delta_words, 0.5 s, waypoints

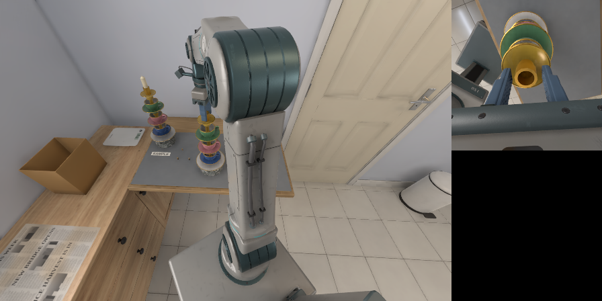R -75 378 536, -1 100 1, 27 0 96, 41. Base. Head -31 48. Camera 1554, 0 74 67, 100 0 0

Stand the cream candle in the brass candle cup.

R right 77 down 41 away 13 tipaway 2 cw 7 tipleft 4 close 7 E501500
